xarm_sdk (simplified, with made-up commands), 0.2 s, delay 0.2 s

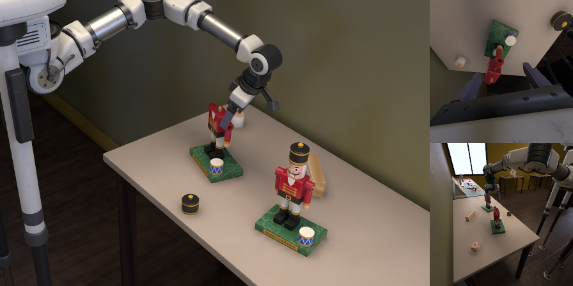R 675 -259 218, -2 41 -91, -94 -32 -13, 90. Base. Camera -306 -1286 1080, 55 62 -56, 77 -64 6
arm.set_servo_cartesian([675.2, -259.5, 217.9, -172.0, 23.1, -67.8])
arm.set_gripper_position(696)
base.move(0.0, 0.0, 0.0)

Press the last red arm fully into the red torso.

arm.set_servo_cartesian([683.8, -234.8, 218.7, -165.6, 9.7, -36.6])
arm.set_gripper_position(761)
base.move(-0.1, 0.0, 0.0)
